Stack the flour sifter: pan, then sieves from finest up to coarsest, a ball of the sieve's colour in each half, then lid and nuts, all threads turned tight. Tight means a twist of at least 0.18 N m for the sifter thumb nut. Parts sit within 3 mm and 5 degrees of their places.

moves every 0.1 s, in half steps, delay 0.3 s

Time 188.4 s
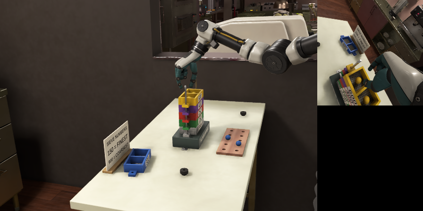C517 R522588601499600499402498480015t515526624i515568626m506544572r490539564l479539558e601556554

R451482492502530500500r500501501
R461486492502520500500
R481490496500510500500
R495494497
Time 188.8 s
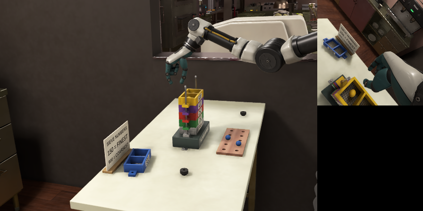C517 R511585600499600499400499504015t515526624i515568626m506544574r490540566l479539559e593553548

hold
hold
hold
B500499504
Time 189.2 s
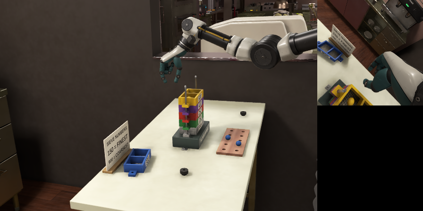C517 R508584600499600499400499508015t515526624i515568626m506544574r490540566l479539560e590550547

B500495515
B501489531
B501484546
B501481558
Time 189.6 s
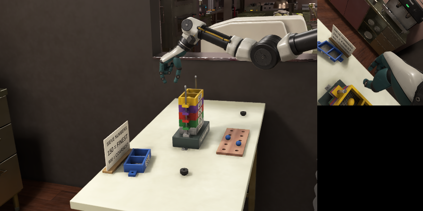C517 R506584598499600499400499506015t515526624i515568626m506544574r490540566l479539560e588550547

B502478566
B502477568
B502478566
B502480559
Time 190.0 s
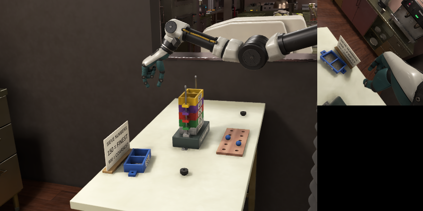C517 R484584582499600499401499489015t515526624i515568626m506544574r490540566l479539560e574550545

B501483549
B501488535
B500494520
hold
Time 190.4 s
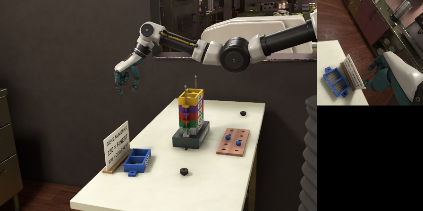C517 R464584561500600499404500472015t515526624i515568626m506544574r490540566l479539560e560550540

hold
hold
hold
hold
